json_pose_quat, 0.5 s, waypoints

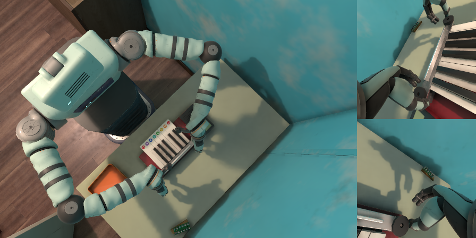R 564 -76 60, -19 9 -98, 89 -41 -21, 36, tips 5 16 103, 20 64 105, 5 65 106. L 538 164 60, -19 8 -98, -88 42 20, 39, tips 13 -13 105, 20 -64 105, 5 -64 105. Base. Camera 499 70 1208, -8 10 -99, 71 71 1
{"right": {"position": [0.564, -0.076, 0.060], "rotation": [0.090, -0.839, -0.533, 0.057], "gripper": 0.036, "thumb": [0.005, 0.016, 0.103], "index": [0.020, 0.064, 0.105], "middle": [0.005, 0.065, 0.106]}, "left": {"position": [0.538, 0.164, 0.060], "rotation": [0.057, 0.532, -0.841, -0.085], "gripper": 0.039, "thumb": [0.013, -0.013, 0.105], "index": [0.020, -0.064, 0.105], "middle": [0.005, -0.064, 0.105]}, "base": [0.000, 0.000, 0.000]}

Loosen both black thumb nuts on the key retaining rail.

{"right": {"position": [0.553, -0.052, 0.060], "rotation": [0.090, -0.841, -0.531, 0.056], "gripper": 0.034, "thumb": [0.018, 0.017, 0.104], "index": [0.020, 0.065, 0.105]}, "left": {"position": [0.539, 0.165, 0.059], "rotation": [0.058, 0.532, -0.841, -0.085], "gripper": 0.034, "thumb": [0.013, -0.017, 0.104], "index": [0.020, -0.065, 0.105]}, "base": [0.000, 0.000, 0.001]}
